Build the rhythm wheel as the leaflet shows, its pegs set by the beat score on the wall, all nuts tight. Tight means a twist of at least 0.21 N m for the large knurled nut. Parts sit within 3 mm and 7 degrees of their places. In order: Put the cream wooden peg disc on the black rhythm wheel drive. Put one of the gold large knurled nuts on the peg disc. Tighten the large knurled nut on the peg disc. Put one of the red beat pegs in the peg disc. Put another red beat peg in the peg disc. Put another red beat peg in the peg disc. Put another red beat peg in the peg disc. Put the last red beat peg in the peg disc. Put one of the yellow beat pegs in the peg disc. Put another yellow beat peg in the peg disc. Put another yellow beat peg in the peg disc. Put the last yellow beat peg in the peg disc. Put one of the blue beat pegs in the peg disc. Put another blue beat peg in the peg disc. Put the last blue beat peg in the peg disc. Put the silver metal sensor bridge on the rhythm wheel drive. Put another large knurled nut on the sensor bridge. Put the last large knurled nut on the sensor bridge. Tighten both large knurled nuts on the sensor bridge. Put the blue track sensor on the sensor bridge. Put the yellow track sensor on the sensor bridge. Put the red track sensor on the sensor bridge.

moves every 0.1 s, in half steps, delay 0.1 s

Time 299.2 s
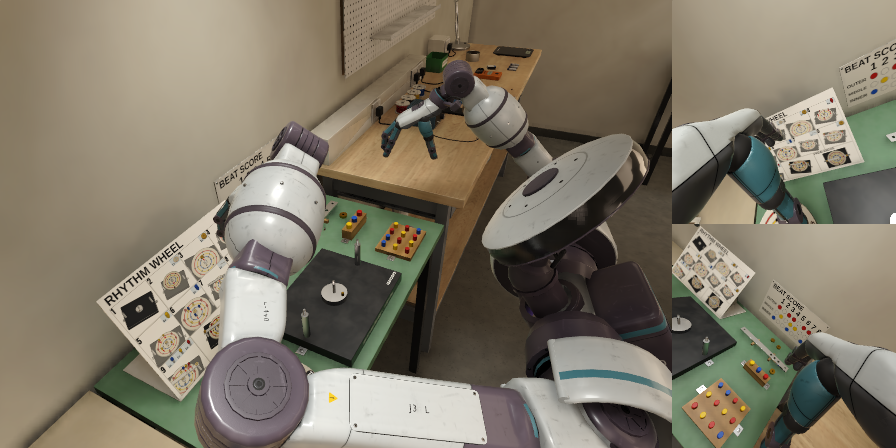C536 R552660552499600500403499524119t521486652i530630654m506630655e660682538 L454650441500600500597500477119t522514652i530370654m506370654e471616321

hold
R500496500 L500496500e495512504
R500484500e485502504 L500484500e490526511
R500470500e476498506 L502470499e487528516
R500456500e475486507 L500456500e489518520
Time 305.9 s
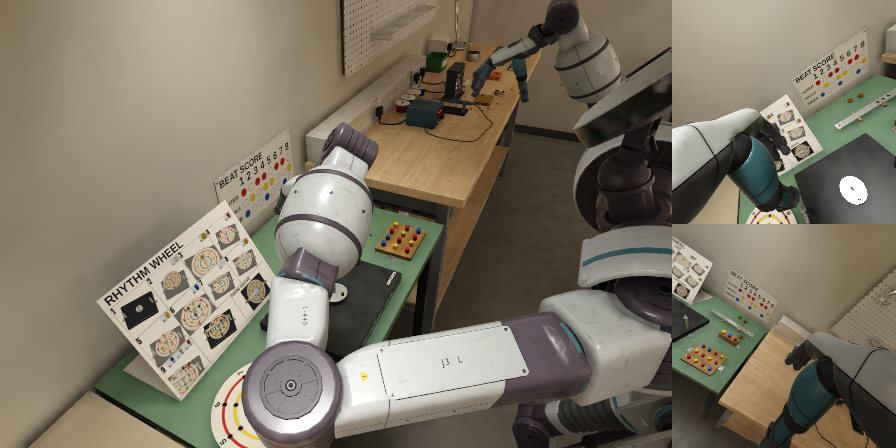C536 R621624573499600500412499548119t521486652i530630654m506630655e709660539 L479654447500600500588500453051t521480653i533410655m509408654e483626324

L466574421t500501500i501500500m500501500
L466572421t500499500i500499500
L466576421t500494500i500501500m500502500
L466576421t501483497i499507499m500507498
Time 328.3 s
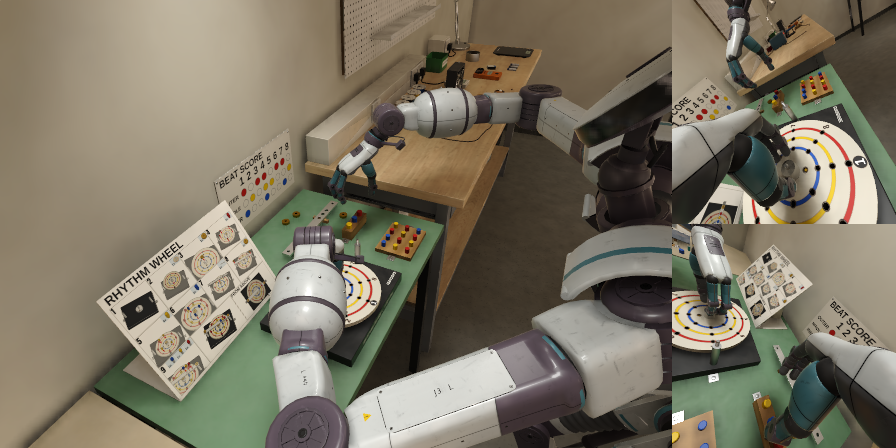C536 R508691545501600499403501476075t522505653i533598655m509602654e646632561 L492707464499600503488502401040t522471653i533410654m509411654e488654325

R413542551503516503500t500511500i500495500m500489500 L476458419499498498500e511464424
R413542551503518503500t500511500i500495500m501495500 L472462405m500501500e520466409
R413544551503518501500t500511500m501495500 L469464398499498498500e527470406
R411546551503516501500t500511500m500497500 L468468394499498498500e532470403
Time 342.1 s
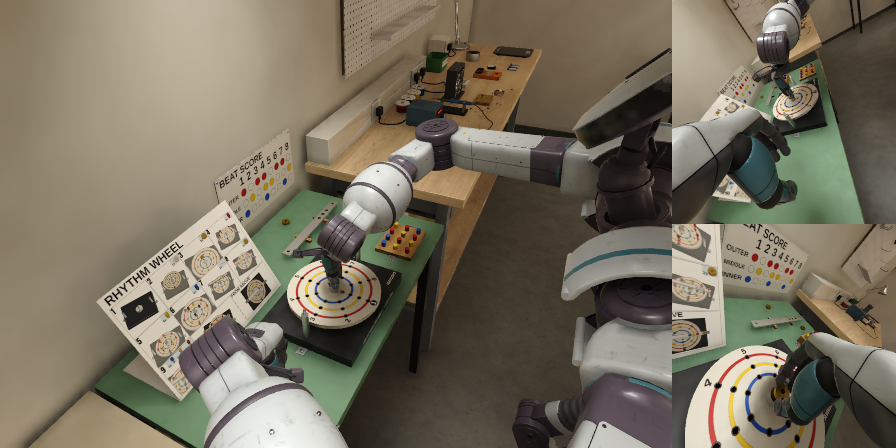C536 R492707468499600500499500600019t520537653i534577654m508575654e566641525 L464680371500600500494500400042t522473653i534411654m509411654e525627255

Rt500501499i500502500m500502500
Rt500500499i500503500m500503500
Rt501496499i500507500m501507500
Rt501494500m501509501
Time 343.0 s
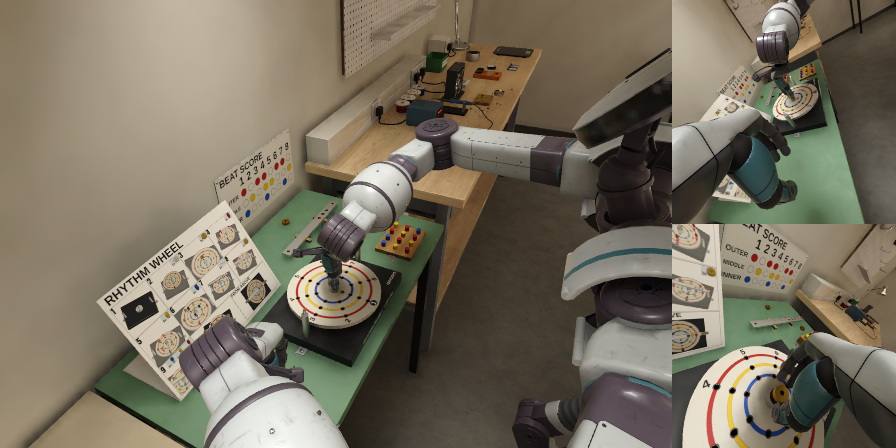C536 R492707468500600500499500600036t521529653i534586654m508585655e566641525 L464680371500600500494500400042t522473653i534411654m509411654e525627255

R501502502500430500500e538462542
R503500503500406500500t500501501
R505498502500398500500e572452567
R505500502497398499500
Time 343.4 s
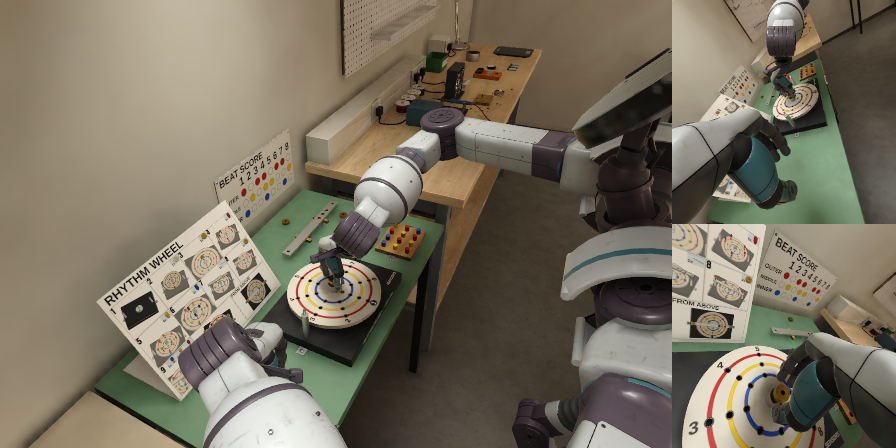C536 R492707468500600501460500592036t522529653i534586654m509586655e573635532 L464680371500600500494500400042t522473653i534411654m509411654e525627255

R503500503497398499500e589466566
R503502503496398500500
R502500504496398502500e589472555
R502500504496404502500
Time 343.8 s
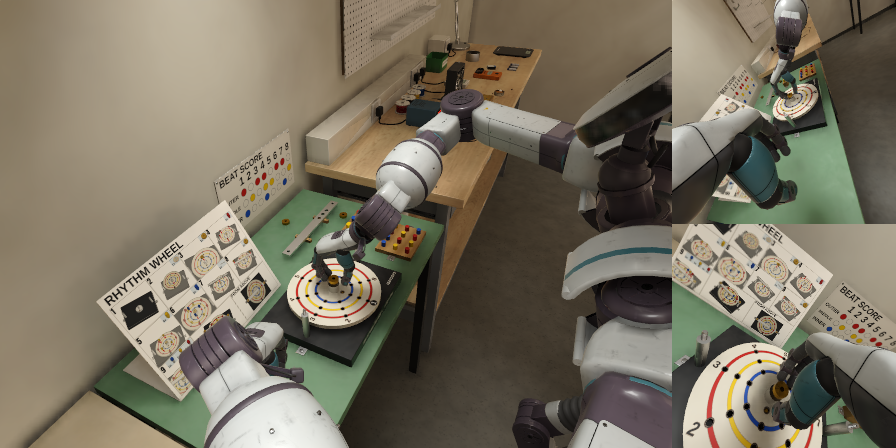C536 R493707469501600501409501542035t522530654i534586654m509586655e588628544 L464680371500600500494500400042t522473653i534411654m509411654e525626255

R500498504496412500500e554468529
R499500503496422500500
R496498502496432500500e517458508
R499500503496440500500e502450499
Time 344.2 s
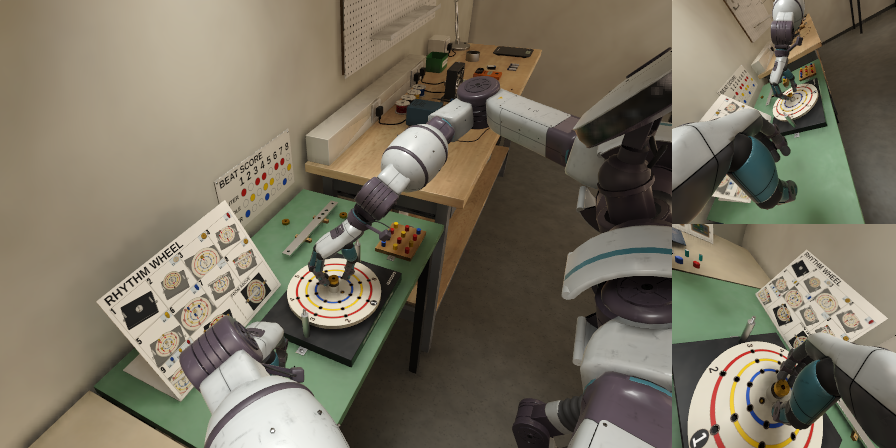C536 R493707469501600502402501481036t522530654i534586654m509586655e599622550 L464680371500600500494500400042t522473653i534411654m509411654e525627255

R497498503496444500500
R497498503497446499500
R497500499497448499500
R497498497497448499500e498558501
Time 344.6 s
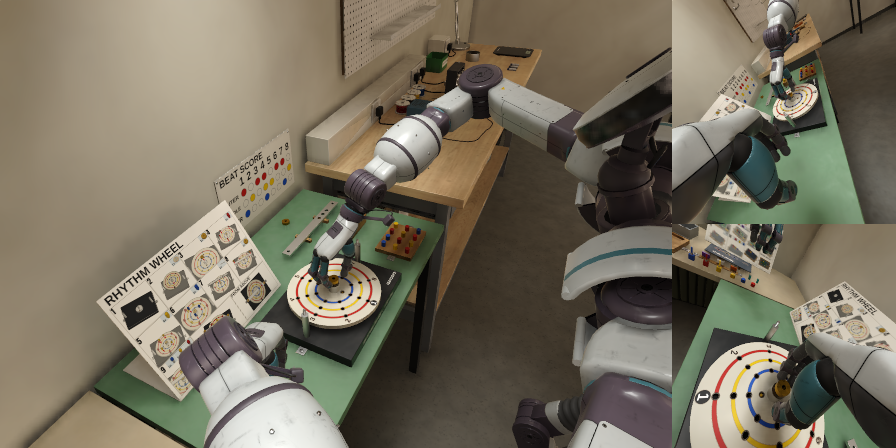C536 R493707469500600501417500444036t522530654i534587654m509586655e598614549 L464680371500600500494500400042t522473653i534411654m509411654e525627255

R497500497497446499500i499500501e503594503
R498500501497436499500e495616493
R498500501497426499500e476602480
R496500500499418498500
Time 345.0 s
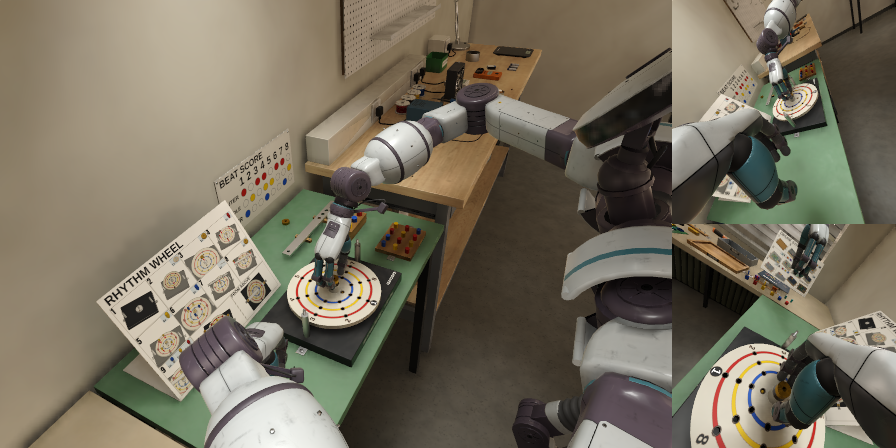C536 R492707469499600501446500416036t522530654i533587655m509586655e598630549 L464680371500600500494500400042t522473653i534411654m509411654e525627255

R494500496499410498500
R494500496501402497500e413520444
R494500496501398497500
R494498496503398497500e405496430
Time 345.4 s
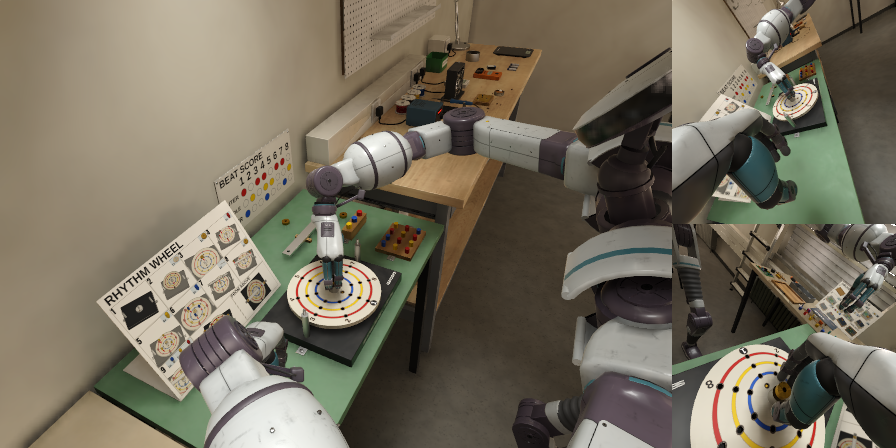C536 R492707469498600499505499400036t522530654i533587655m509586655e586640541 L464680371500600500494500400042t522473653i534411654m509411654e525627255

R496500495503400497500e406478427
R496498495503400497500e412466427
R497498497503398497500
R498498496506398498500e430470432
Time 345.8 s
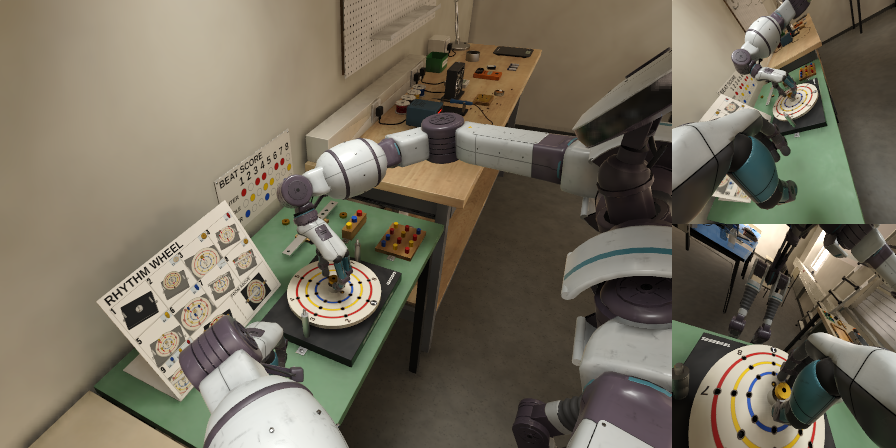C536 R491707469499600498569500428036t522530654i533587655m509586655e569638528 L464680371500600500494500400042t522473653i534411654m509411654e525627255

R498500496506398498500e433430435
R499498498506414499500e447414449
R500496500504450498500
hold
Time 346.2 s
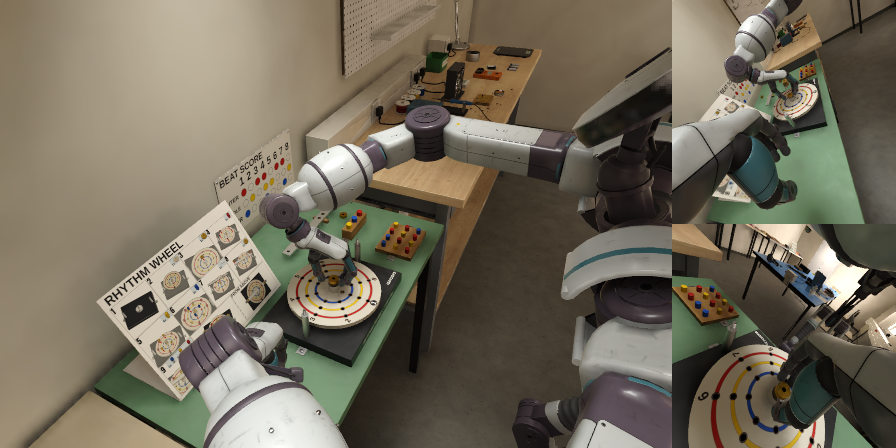C536 R490707468499600499599500488036t522530654i533587655m509586655e557627516 L464680371500600500494500400042t522473653i534411654m509411654e525627255

hold
hold
hold
hold
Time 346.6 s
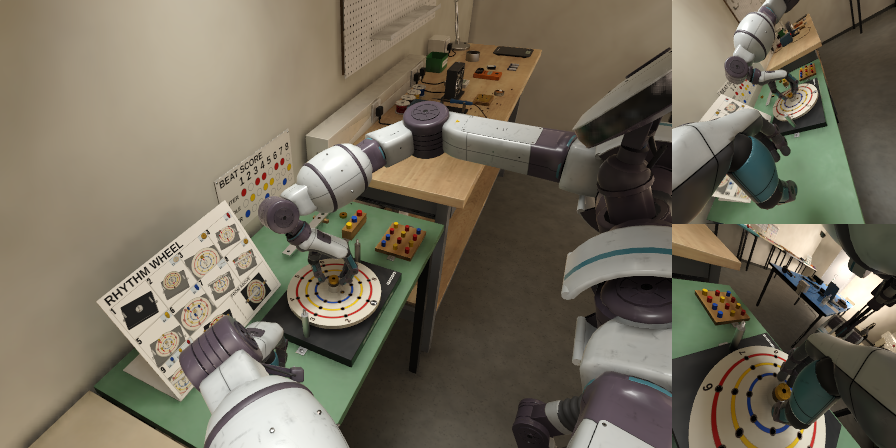C536 R491707468500600499600500495036t522530654i533587655m509586655e556625515 L464680371500600500494500400042t522473653i534411654m509411654e525627255

hold
hold
Rt500504500i501495500m500497500
Rt500506500i501493500m500495500
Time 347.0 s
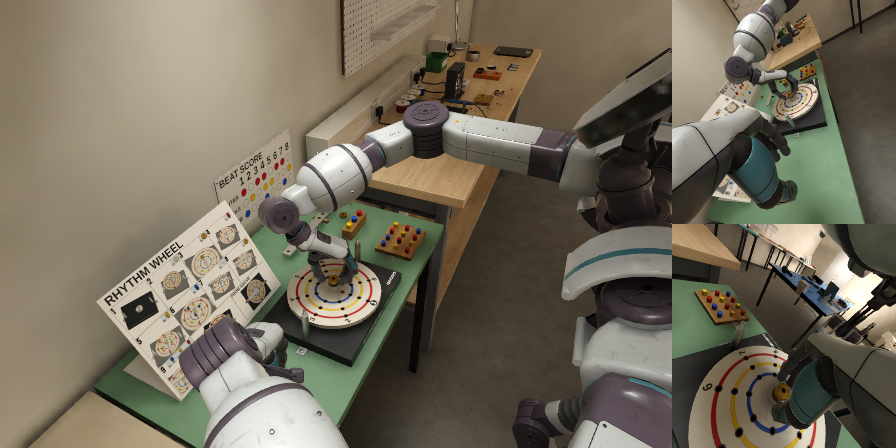C536 R491707468500600500600500495036t522530654i533586655m509586655e556625515 L464680371500600500494500400042t522473653i534411654m509411654e525627255

Rt500506500i500493500m500495500
Rt500505500i500494499m500495500
Rt500504500m500495500
Rt500505499i500495499m500497499
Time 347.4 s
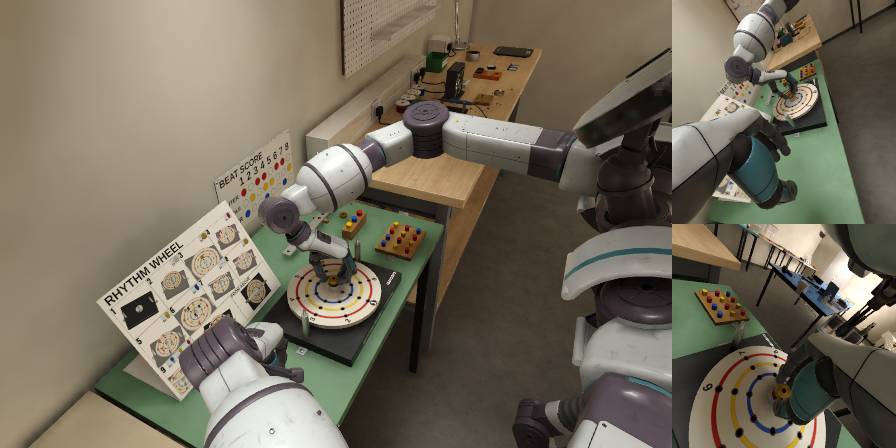C536 R491707468500600500600500495023t522537654i534579655m509581655e556625515 L464680371500600500494500400042t522473653i534411654m509411654e525627255

Rt501512496i499492498m499494497
hold
R498500501501514502500i499492498m499493498
R498500501501550502500t500509498m500494499e518506521
R499500503500584500500t501512497i498490497m500493498
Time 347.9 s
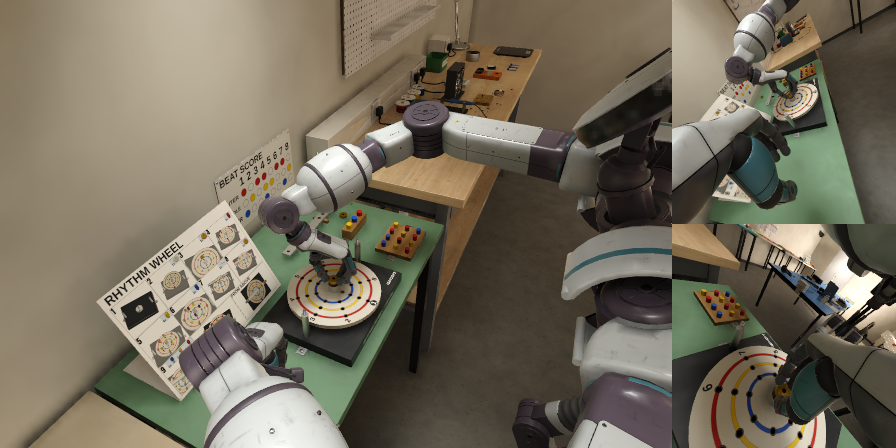C536 R491707468500600500600500492017t522541652i534577655m509579654e556626515 L464680371500600500494500400042t522473653i534411654m509411654e525627255

R499502503498598501500t501514496e544514551
R500502504498600501500t502513496
R499502503499600503500t502511497i498492498m500495498e566508567
R501502502499602503500t502509498
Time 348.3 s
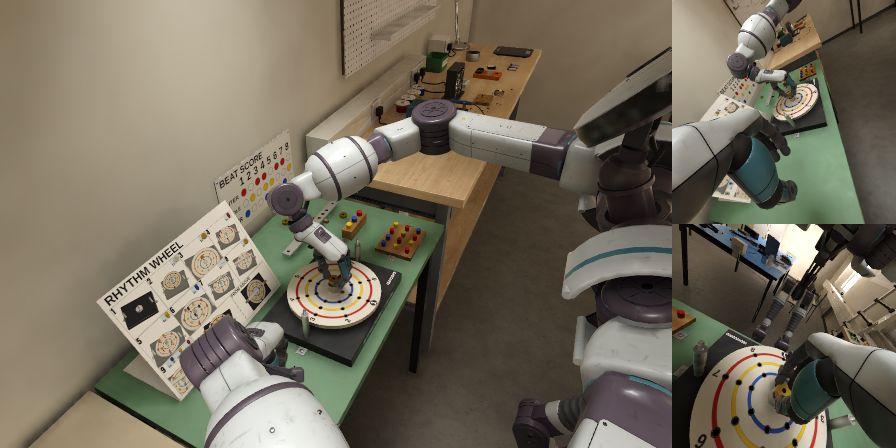C536 R491707468500600501576500435016t521541652i535577655m509578654e564628524 L464680371500600500494500400042t522473653i534411654m509411654e525626255

R502502504499602503500t501508498i498492498m500496499e584498573
R502504504496602502500t501508498i498492498m500497499e587490569
R502504504496602502500t501507498i498493498
R502504504497598503500t501506498i498494498m500498499e579472553
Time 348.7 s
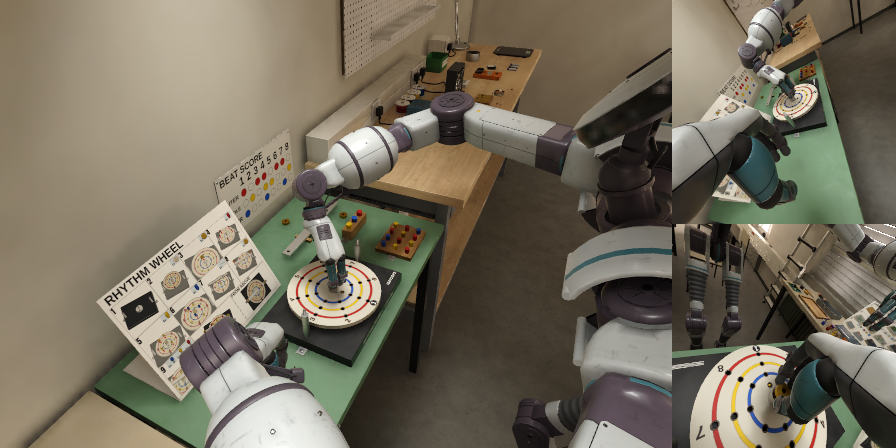C536 R491707469501600502516501401017t521540653i534577655m509578654e579627538 L464680371500600500494500400042t522473653i534411654m509411654e525627255

R502504504499588503500
R502504504499582503500e552446530
R502506504499570503500t501509498i499492498m500496499
R502504506499558503500t502513496i498490497m500495498
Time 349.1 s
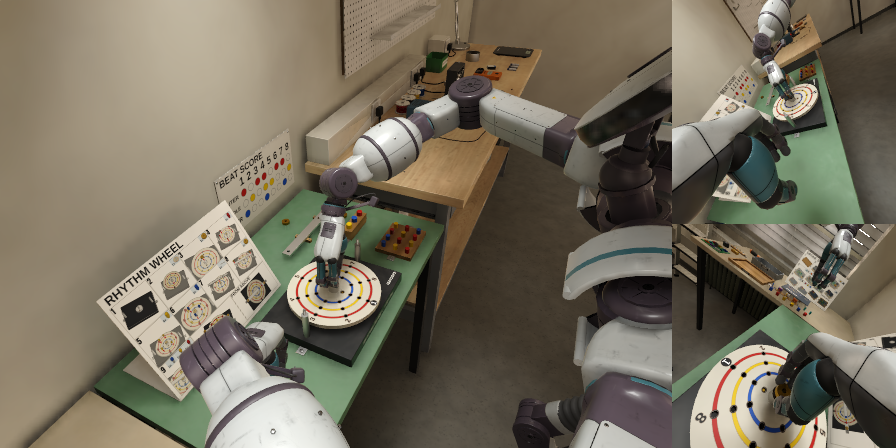C536 R492707468501600501454501411017t521540653i534577655m509578654e592619546 L464680371500600500494500400042t522473653i534411654m509411654e525627255

R502504506501550502500t502515496i498489497m500494498e511436500
R502506506501548502500t502513496e508448499
R502506504501546502500e510478502
R502506504503548501500t501512497i498490497e516524511
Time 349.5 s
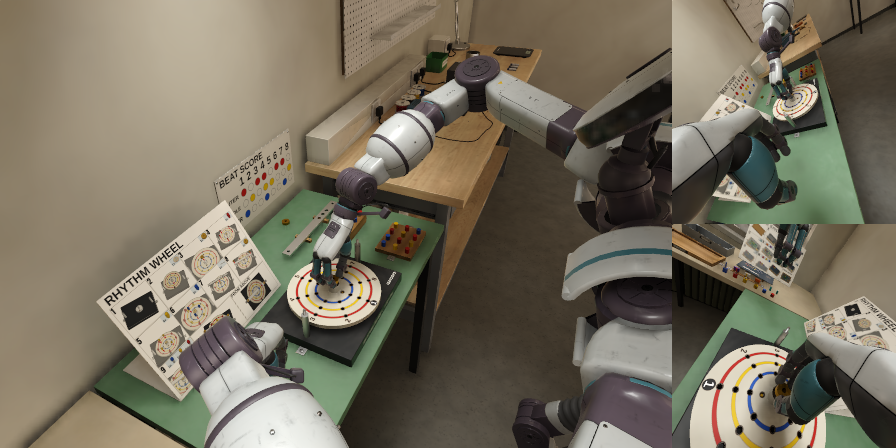C536 R492707468500600500425500434016t522541652i534577655m509578654e595607547 L464680371500600500494500400042t522473653i534411654m509411654e525627255

R502506504503550501500t501511497m500495499e520558515
R502506504501550502500e522580517
R502506504501554502500t502510498i498491498m500496499e516580511
R502506504503566501500t502509498
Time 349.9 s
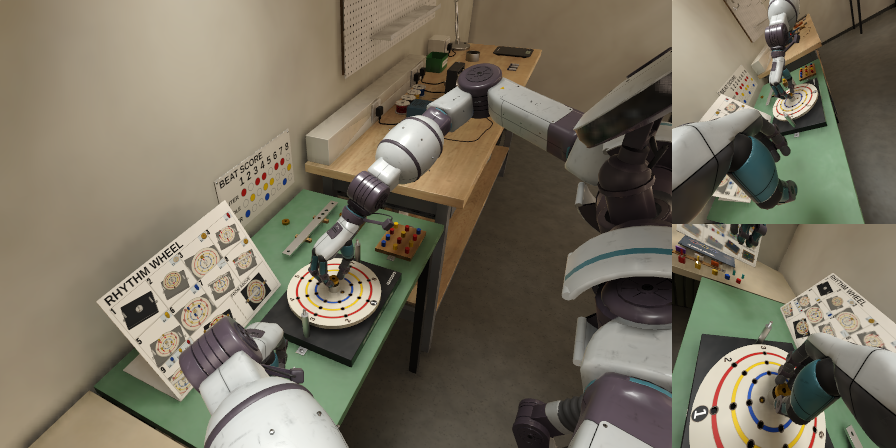C536 R492707468500600499407500463016t521541652i535577655m509578654e598616549 L464680371500600500494500400042t522473653i534411654m509411654e525627255

R502504504503576501500t502508498i498492498
R501506502503586501500t501506498i498492497m500498499
R503506501502596499500t501504499i498494498m500499500e439534465
R502504499502600499500t500503499
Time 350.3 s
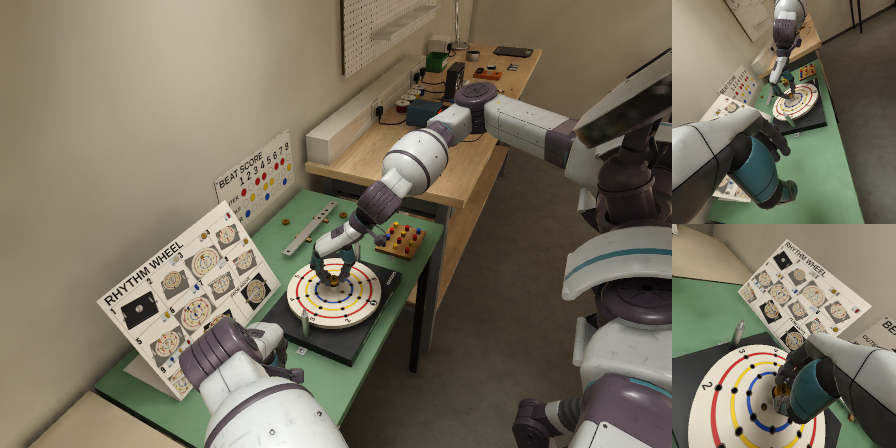C536 R492707468500600499401500512017t522540653i535577655m509578654e596627548 L464680371500600500494500400042t522473653i534411654m509411654e525627255

R502504499504602500500t500505499i498493498e413522444
R502504499504602500500t500507498i498492498m500497499e406512434
R501502497504602498500e409510430
R501504497503600497500e407480425
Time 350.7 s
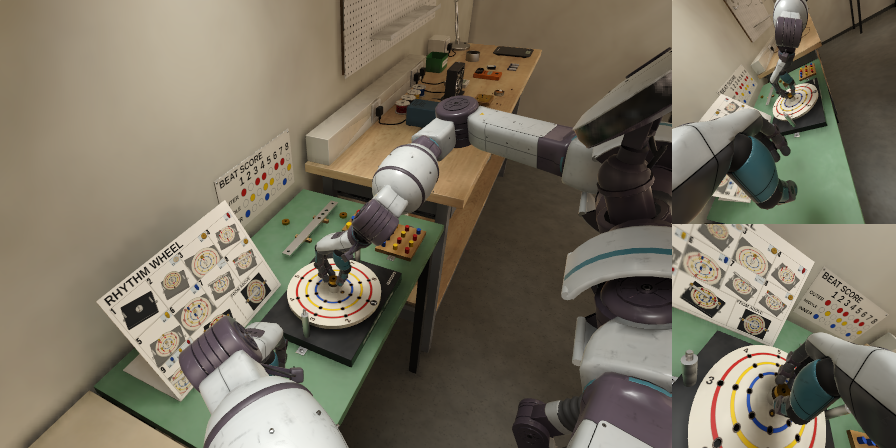C536 R492707467499600498433501574018t522540653i534577655m509578654e580632538 L464680371500600500494500400042t522473653i534411654m509411654e525627255

R499504498505596496500m500498499e408440422
R502502499506568498500e433438440
R502500499506532498500
Rt502508498
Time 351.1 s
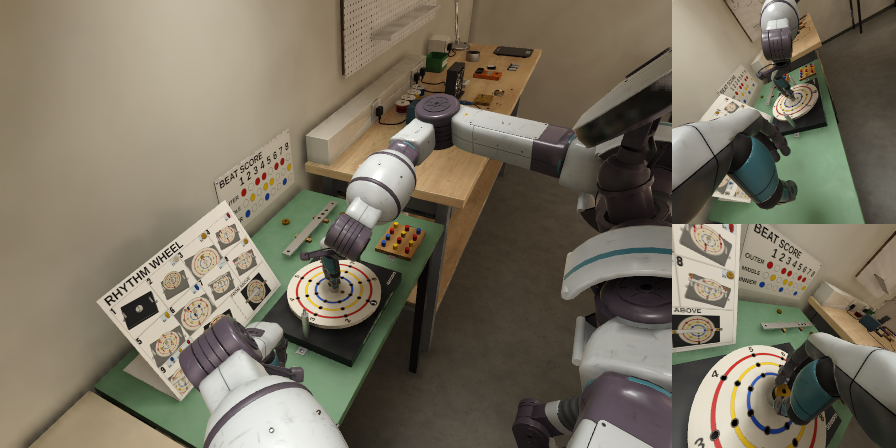C536 R492707467499600499489501599017t521540653i534576655m509578654e565624525 L464680371500600500494500400042t522473653i534411654m509411654e525627255

Rt502509498m500497499
Rt502508498m500498499
Rt500503499i499497499m500499500
Rt499500500i500501500m500501500
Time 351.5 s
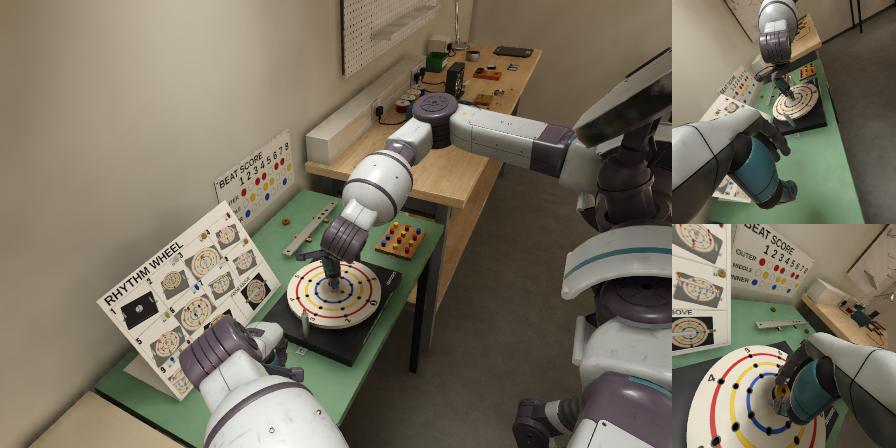C536 R492707467499600500492500600017t522539653i534576655m509578654e563623524 L464680371500600500494500400042t522473653i534411654m509411654e525627255

Rt499499500
R503502501i500501500m500501500
Rt500499500m500502500
Rt500498500i500502500m500503500
Rt500493500i499507500m500506500
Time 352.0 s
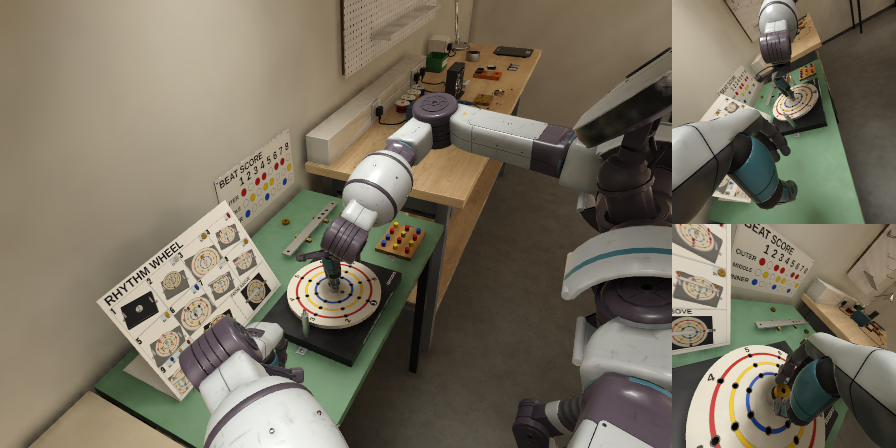C536 R492707467500600500492500600021t521538653i535579655m509579654e563623524 L464680371500600500494500400042t522473653i534411654m509411654e525627255

Rt500491500i499510499m500506500
Rt500494500i499508499
Ri500502499
Ri500499500
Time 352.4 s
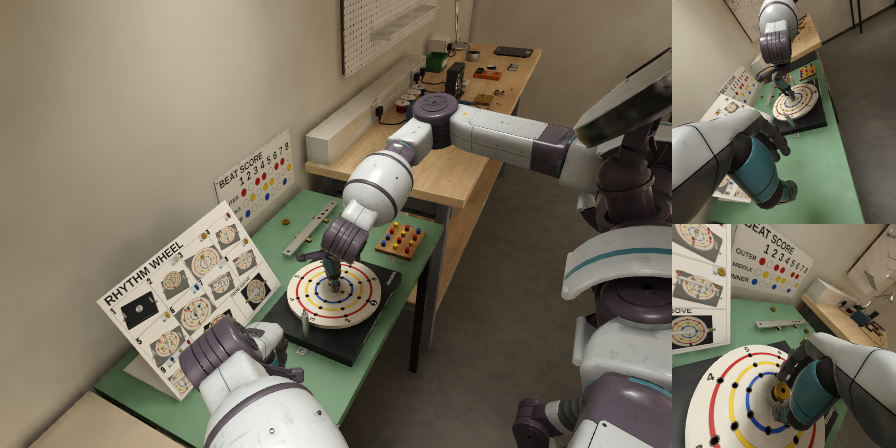C536 R492708467500600500492500600036t521530653i534587654m509586654e563623524 L464680371500600500494500400042t522473653i534411654m509411654e525627255

R500500500500498500500
R501500502498468501500
R502500504497432499500e542468541
R504500505499408498500
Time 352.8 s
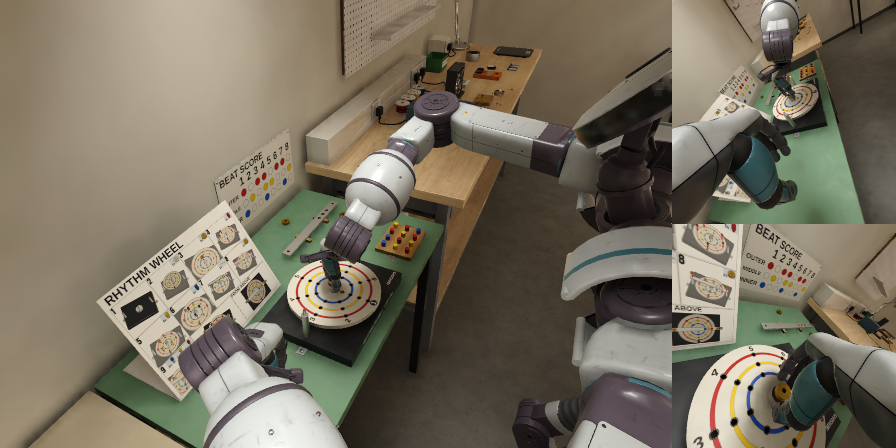C536 R492708467500600500478500598036t521530653i534587654m509586654e564623525 L464681371500600500494500400042t522473653i534411654m509411654e525627255

R506500504500400500500e569460560
R506502504498398501500
R502500504496400500500e586472563
R502500504496400500500
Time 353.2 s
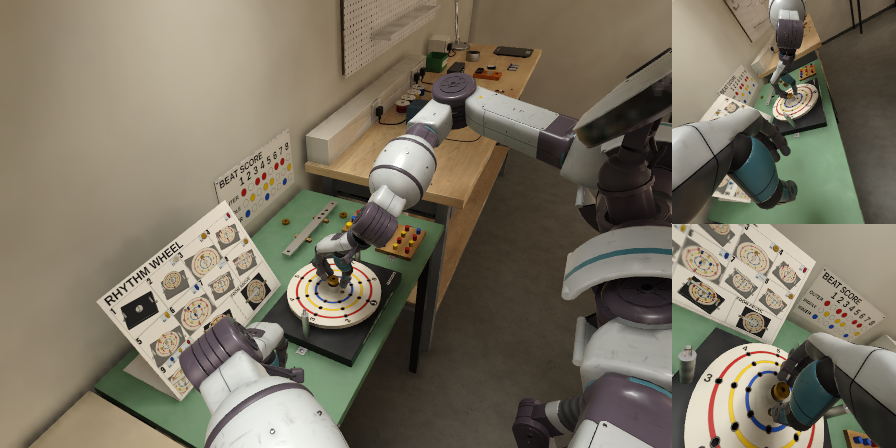C536 R493708468501600501421500561036t521530653i534587654m509586654e577615536 L464680371500600500494500400042t522473653i534411654m509411654e525627255

R500498504496400502500e580474548
R502500506496406502500
R500498504496412500500e546460521
R499500503496424500500
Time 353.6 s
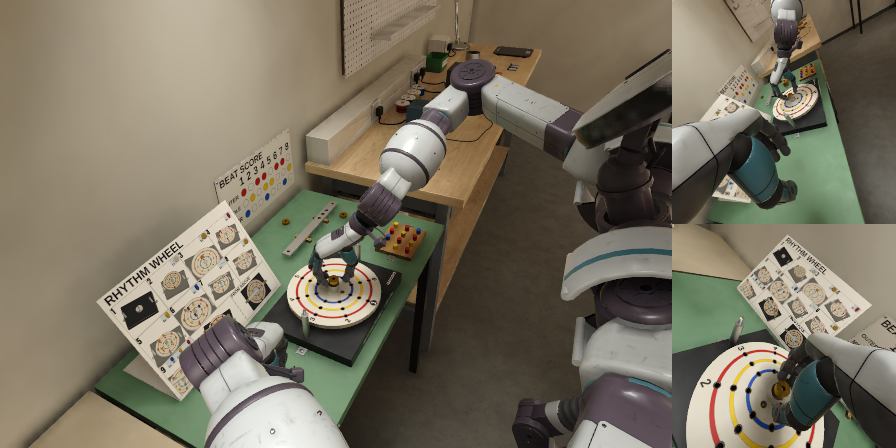C536 R493708468500600501400500498036t521530653i534587654m509586654e591610545 L464680371500600500494500400042t522473653i534411654m509411654e525627255

R497498503496442500500
R499502503497454499500e496458491
R499498503497460499500e484438478 Le500500500
R499498503497462499500
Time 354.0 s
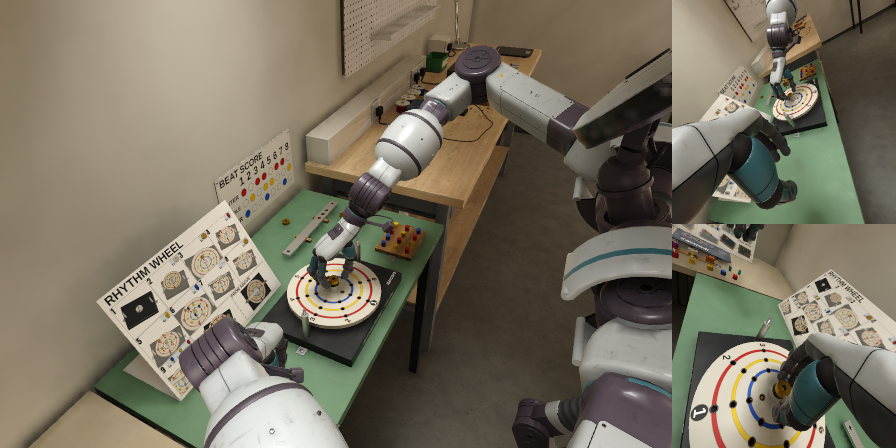C536 R492708469500600501409500458036t521530653i534587654m509586654e594601545 L464681371500600500494500400042t522473653i534411654m509411654e525627255

R496496502497462499500e492488492
R498502501499460498500e506550515
R497500499497458499500e522590530
R500502500497458499500e521608528
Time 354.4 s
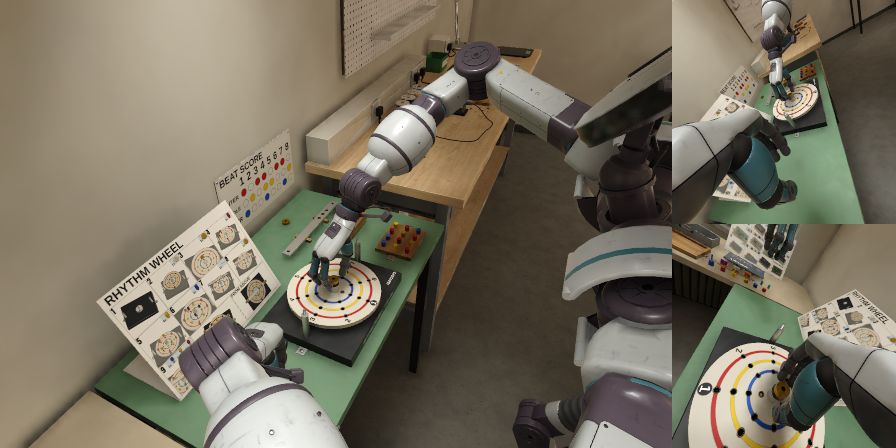C536 R492707469500600501424501435036t521530653i534587654m509586654e592598544 L464681371500600500494500400042t522473653i534411654m509411654e525626255

R498496501498458501500
R500500500500452500500
R497500497499438498500
R495500498499426498500e463560481
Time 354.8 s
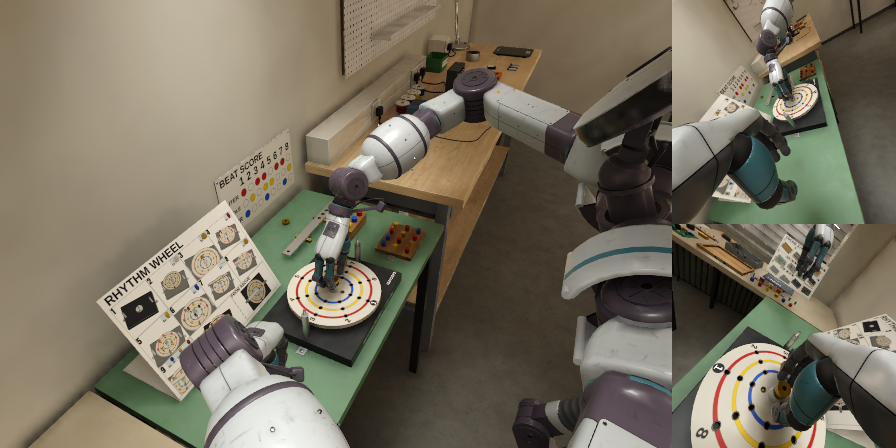C536 R492707469499600501449500414036t521530653i534587654m509586654e595616547 L464680371499600500494500400042t522473653i534411654m509411654e525627255

R495502498499416498500
R496502500499408498500e431536456
R495500498499402498500
R494498496501400497500e410512432
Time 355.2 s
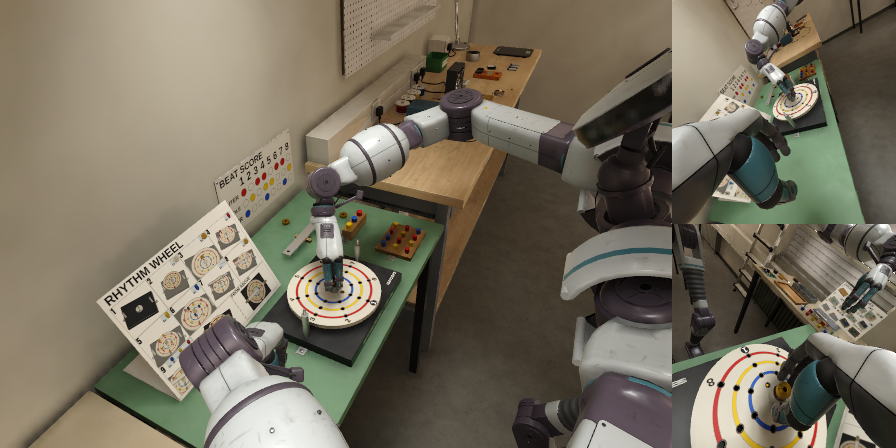C536 R491708469499600499507499400036t521530653i534586654m509586654e585627542 L464680371500600500494500400042t522473653i534411654m509411654e525627255

R496500495503400497500
R496500495504400498500e413490424
R497502497504400498500e420476426
R497498497504400498500e427468427
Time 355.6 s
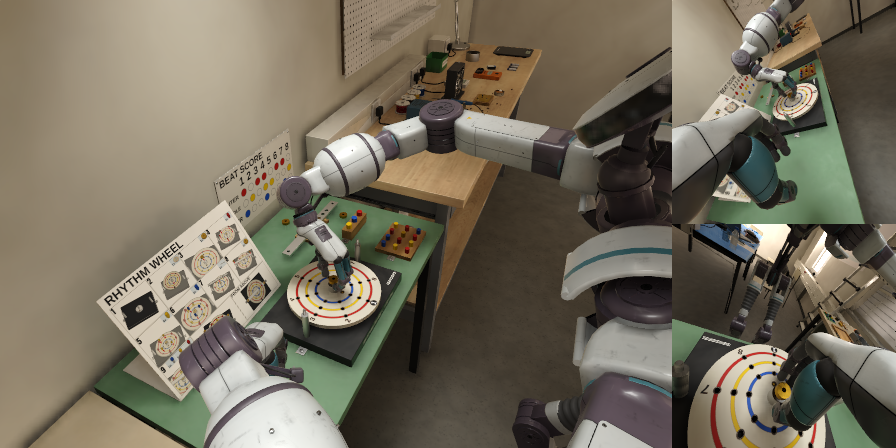C536 R491708468499600498570499429036t521530653i534586654m509586654e569630529 L464681371500600500494500400042t522473653i534411654m509411654e525627255

R499500498506400498500
R499498498506402499500e451476443
R499500498506432499500
R499498498506470499500
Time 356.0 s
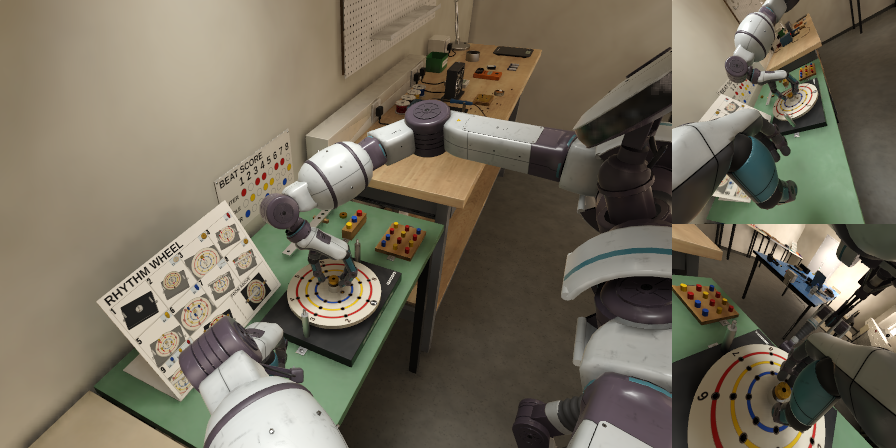C536 R491708468499600498599500489036t521530653i534586654m509586654e557625517 L464680371500600500494500400042t522473653i534411654m509411654e525627255

R501502502
hold
hold
R500500500500500500500
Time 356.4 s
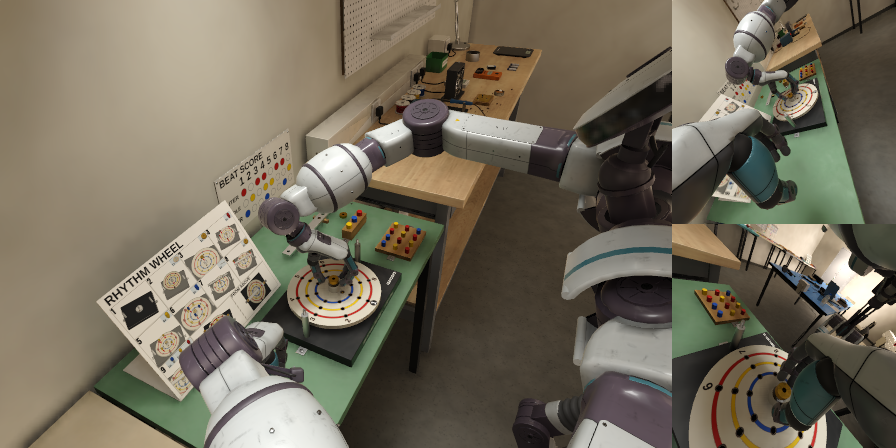C536 R491708468500600500600500495036t521530653i534586654m509586654e555624514 L464680371500600500494500400042t522473653i534411654m509411654e525627255

Rt500502500i500498500m500498500
Rt500505500i500494500m500494500
Rt500509500i500491500m500491500
Rt500504500i500496500m500495500
Rt500503500i500501500m500495500
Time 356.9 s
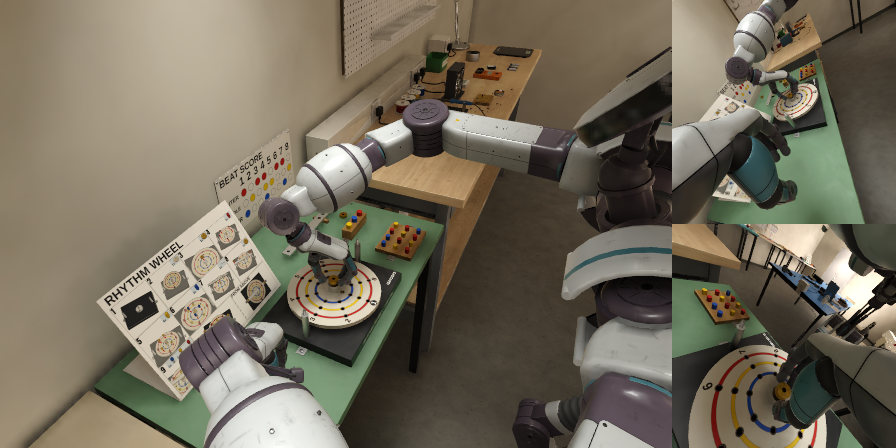C536 R491708468500600500600500495027t521534653i534582655m509581654e555624514 L464680371500600500494500400042t522473653i534411654m509411654e525626255

Rt500503500m500501500
Ri500501500
Rt500503499i500496499m500497499
Rt501512496i499491498m500492497
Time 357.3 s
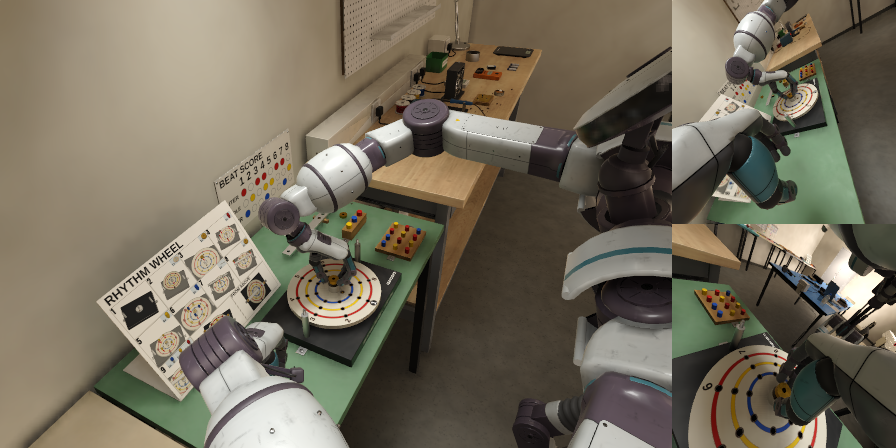C536 R491708468500600500600500495022t522539653i534582655m509580655e555624514 L464680371500600500494500400042t522473653i534411654m509411654e525626255

Rt502516494i499489497m499489496
R498498501500514500500
R498498501500550500500t502517494i498491497m499490496e515508520
R499498503500582500500t502518494i498490497
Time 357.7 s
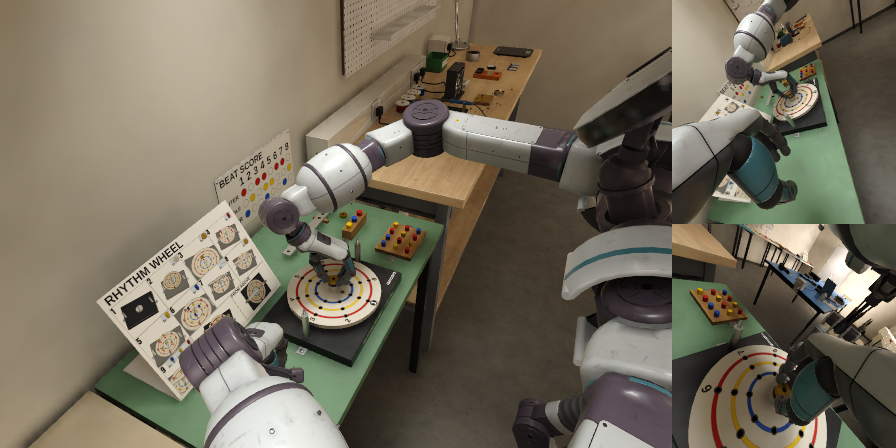C536 R491708468500600500599500488017t522541652i534579654m508577654e556624515 L464680371500600500494500400042t522473653i534411654m509411654e525627255

R500498504501598502500t501519494i498489497m500490496e548512556
R500498504499600503500t501522492i498487496m500489495
R502498504499600503500t502524491i498486496m500487495e569504570
R502500504498600501500t502523492m500488495
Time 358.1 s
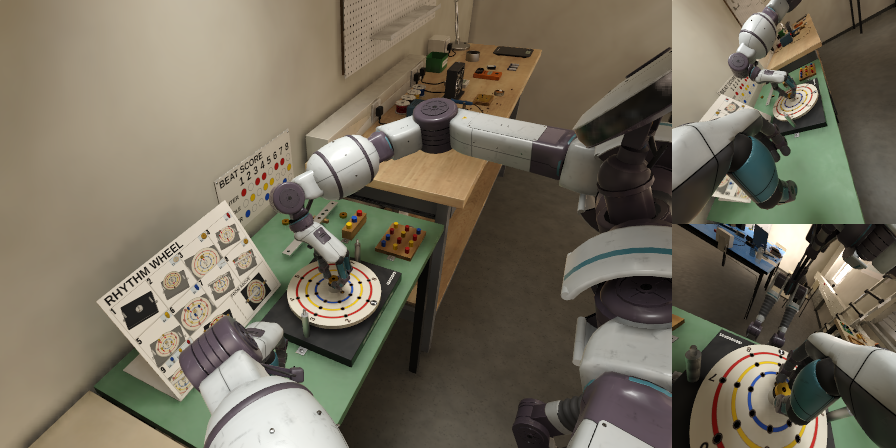C536 R491708468500600501570501429016t522542652i534579654m509577654e564627524 L464680371500600500494500400042t522473653i534411654m509411654e525627255

R503498503498602501500t502522492i498487496e586494574
R503500503497602503500t501521492i498488496m499489495e587486569
R503500503498600505500t501519493i498489497m499490496
R503500503499596503500t501518494i498490497e579468553
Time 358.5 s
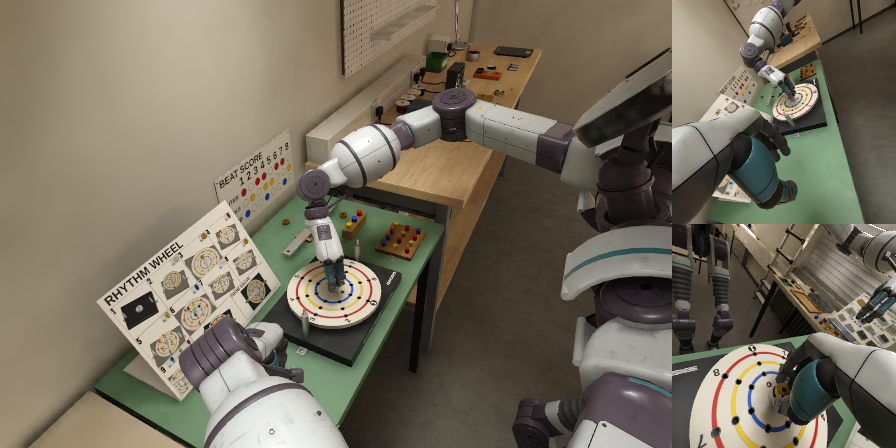C536 R491708469501600501506501400016t522541652i534579654m509576653e579626538 L464680371500600500494500400042t522473653i534411654m509411654e525627255

R503500503499588503500m500491497
R503502503499582503500t501517494e549438527
R503502503499568503500
R503500503499554503500m500492496
